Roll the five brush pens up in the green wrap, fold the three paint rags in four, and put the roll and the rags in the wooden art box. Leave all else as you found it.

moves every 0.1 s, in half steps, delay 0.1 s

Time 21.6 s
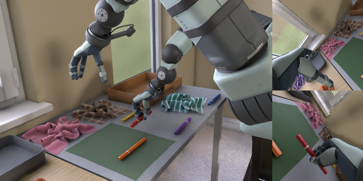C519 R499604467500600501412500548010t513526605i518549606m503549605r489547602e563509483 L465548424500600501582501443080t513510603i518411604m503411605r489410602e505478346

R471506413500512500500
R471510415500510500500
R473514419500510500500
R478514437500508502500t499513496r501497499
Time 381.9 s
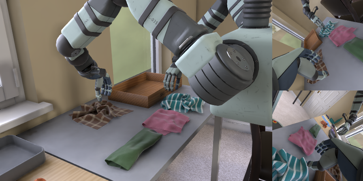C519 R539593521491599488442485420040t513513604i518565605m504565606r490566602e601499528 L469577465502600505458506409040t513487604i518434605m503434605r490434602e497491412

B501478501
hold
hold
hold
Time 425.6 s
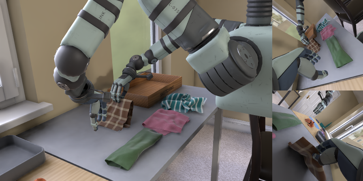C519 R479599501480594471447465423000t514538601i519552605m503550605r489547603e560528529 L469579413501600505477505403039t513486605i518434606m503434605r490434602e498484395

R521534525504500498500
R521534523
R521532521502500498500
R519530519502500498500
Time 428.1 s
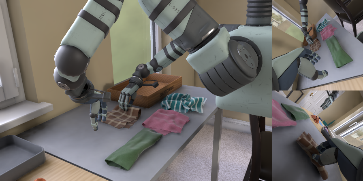C519 R485612511482595475446469422004t513534603i518550605m503550605r489550603e562536531 L469579413501600505477505403039t513486605i518434606m503434605r490434602e498484395

Rt499489501i500506500m500506500r500506500
R504496502t500497500i500501500m500501500r500501500
R504494502502500500500t500496500i500504500m500504500r500504500
R504492504t500499500i500501500m500501500r500502500
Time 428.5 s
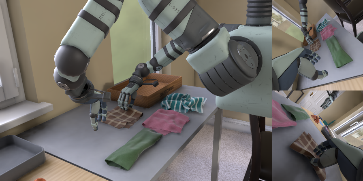C519 R486611512483595475446470422020t513523604i518555605m503556605r490556602e562534531 L469579413501600505477505403039t513486605i518434606m503434605r490434602e498484395

R506490504504500498500t500496500i500505500m500504500r500505500
R510488508504500496500t500498500i500502500m500502500r500502500
R512484512506500494500t500495500i500505500m500505500r500505500
R512480514508500494500t500498500i500501500m500502500r500501500
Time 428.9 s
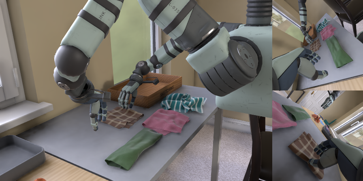C519 R487610513484596478445473421026t513520604i518559605m503559605r490560602e562532531 L469579413501600505477505403039t513486605i518434606m503434605r490434602e498484395

R510478512510500494500t500495500i500504500m500504500r500504500
R508474508510500494500t500496500i500504500m500504500r500504500
R508464502508500494500m500503500
R508456498508500496500
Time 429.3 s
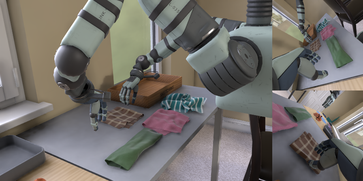C519 R489605516489598484444481419035t512516604i518563605m503563605r490563602e563525530 L469579414501600505477505403039t513486605i518434606m503434605r490434602e498484395

R510450496508500494500
R510450494508500494500
R510458494506498496500
R508470496504500498500
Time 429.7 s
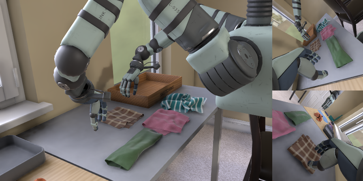C519 R490594515493599491443489418038t512514604i518565605m503564605r490565602e564512527 L469579413501600505477505403039t513486605i518434606m503434605r490434602e498484395

R504486500502500498500
R502496500
hold
hold
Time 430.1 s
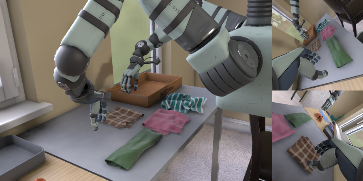C519 R491592515495600492444491418038t512514604i518565605m503564605r490565602e565510527 L469579413501600505477505403039t513486605i518434606m503434605r490434602e498484395

R514496506 L512498512
R528494513 L525500525500498500500
R541492519 L535500539
R549492523502498500500 L544500549498498500500
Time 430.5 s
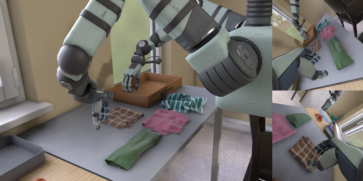C519 R493591517494600492444491418038t512514604i518565605m503564605r490565602e567509527 L471580416501600505477506403039t513487605i518434606m503434605r490434602e499483397

R555492526502498498500 L550500554
R561492528502498498500 L554500560500498502500
R565492528502498498500e542482515 L558502566500496502500
R567490530502496498500 L562504568500496500500
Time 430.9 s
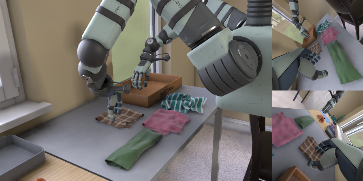C519 R505590523495600494444492417038t512514604i518565605m503564605r490565602e574504530 L481580428501600505479505402039t513487605i518434606m503434605r490434602e506480406

R569492530 L564502570
R567494530502498498500 L564502570500498500500
R567494528502498498500 L564504566e547494533
R565496524502496498500 L562506564e534488507
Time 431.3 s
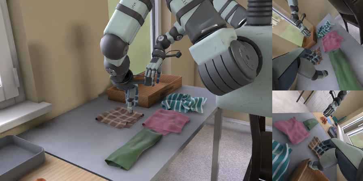C519 R519588530496600495446493416038t512514604i518565605m503564605r490565602e583499532 L495581444501600504481504402039t513487605i518434606m503434605r490434602e516478418

R559496520 L560504560e526488499
R557498520500496500500r500499500 L558504558502498500500i500501500m500501500r500501500e522490501
R559500522500496500500 L560506558e518492499
R563502524502496498500 L564506560e512494498
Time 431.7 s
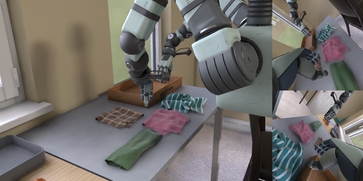C519 R532588535496600495448494415038t512514604i518565605m503564605r490565602e591496533 L508582458501600504482504402039t513487605i518434606m503434605r490434602e524476420

R563504522502496498500 L566506560500500500500t500499500e506498502
R563504520502496498500t500501500 L568506558i500501500m500501500e502502508
R563504520502496498500i500499500m500499500 L570508558e498508514
R563506520m501500500 L570510558t500499500r500501500e495514520
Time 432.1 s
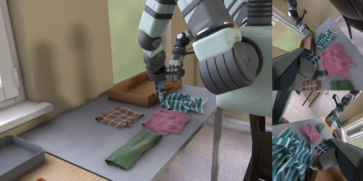C519 R546589541497600496451495413038t512514604i518565605m503564605r490565602e597495533 L522584472501600504482504402038t513486605i518435606m503435605r490435602e526475420

R561506520500496500500m500499500 L570512556e493520526
R559506516500494500500 L570512556i500501500e489524530
R556508514502496498500 L568512554e483532535
R550508510502496498500 L560512548e477536535
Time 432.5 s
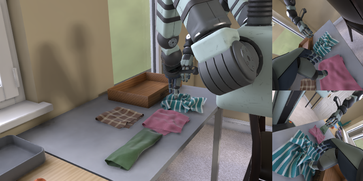C519 R559591546497600496453495412036t512515604i518564605m503564605r490565602e602495534 L537587486501600504482504402037t513486605i518436606m503436605r490435603e524479425

R528504503 L535506529e455538519
R508500498 L512502508e432540500
R500498496 Le422546492
Le426554492
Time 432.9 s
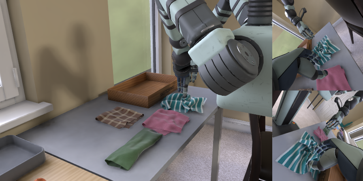C519 R566592548498600496455496411036t512515604i518564605m503563605r490565602e604494534 L546589493501600504482504402036t513486605i518437606m503436605r490435603e515487429

Le432558494
L502500498500500502500e438564496
Le446568498
Le452572497
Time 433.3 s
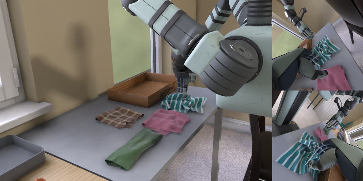C519 R566592548498600497455496411036t512515604i518564605m503563605r490565602e604494534 L545589493501600504482504402036t513486605i518437606m503436605r490435603e500499427

Le458576499
Le464580501
Le472584503
Le480582503
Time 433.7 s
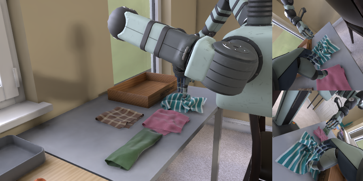C519 R566592548498600497455496411036t512515604i518564605m503563605r490565602e604494534 L545589493501600504482504402036t513486605i518437606m503436605r490435603e490516427

R506500498t500501500i500499500r500499500 L506502502t500499500m500501500r500501500e494574512
R520504499 L529508519e519548535
R534508503500498500500 L549514539e540524553
R538514501500496500500 L555518544
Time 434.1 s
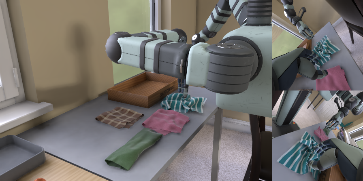C519 R568593549498600497455496411035t513515604i518563605m503563605r490564602e605495534 L549590496501600504482504402035t513485605i518437606m503437605r490436603e492531433

R534518497 L551524542
R530526493500498500500 L549534543
R528534491 L549544543
R526540491502498500500 L547548541e549538537
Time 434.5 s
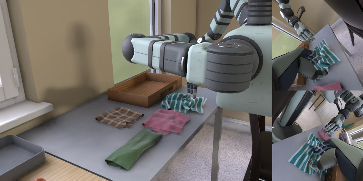C519 R576598549498600496457496410035t513516604i518563605m503563605r490564602e605497536 L560597507501600504482504402035t513485605i518437606m503437605r490436603e503535444

R522540491 L541546535
R516532492500498500500 L531538525
R512520494 L520526515
R506510496 L510512506
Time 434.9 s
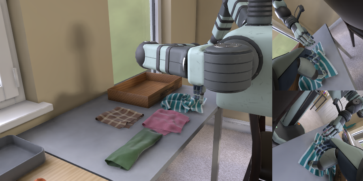C519 R580606548498600496458496409035t513516604i518563605m503563605r490564602e604500538 L568606514501600504483504402035t513485605i518437606m503437605r490436603e509541448

R502502496
hold
hold
hold
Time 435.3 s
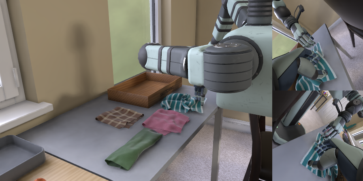C519 R580607547498600496458496409035t513516604i518563605m503563605r490564602e604502538 L569607515501600504482504402035t513485605i518437606m503437605r490436603e511542449

hold
hold
R500498496 L498498496
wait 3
R498502496 L500502498
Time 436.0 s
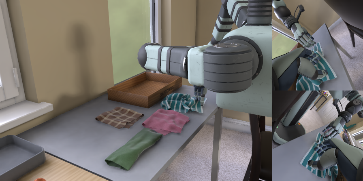C519 R580607547498600496458496409035t513516604i518563605m503563605r490564602e604501538 L568607515501600504483504402035t513485605i518437606m503437605r490436603e510541449

R496506494 L498508498
R496510492 L498512500
R496514492 L496512502
R496514494 L498514500500502500500
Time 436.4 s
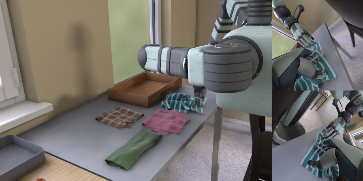C519 R580609546498600496458496409035t513516604i518563605m503563605r490564602e603502539 L568609515501600504483504402035t513485605i518437606m503437605r490436603e510542449

R496514494 L498514500
R498514494 L498514498
R500514496 L500514498
R500514498 L500514498
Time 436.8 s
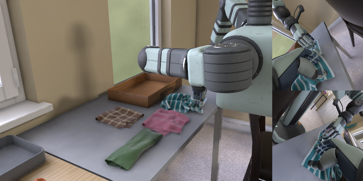C519 R579613546498600496458496409035t513516604i518563605m503563605r490564602e601506540 L567613516501600504482504402035t513485605i518437606m503437605r490436603e510544449

R500514498 L502514498
R500510498 L500512496
R500506498 L500508496
hold
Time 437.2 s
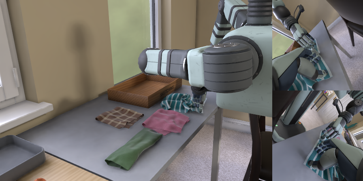C519 R579616546498600496458496409035t513516604i518563605m503563605r490564602e601508541 L567616516501600504482504402035t513485605i518437606m503437605r490436603e511546449

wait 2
R500500498 L502500498
R500502498 L502504498
R502504498 L500506498
R502506498 L500508498
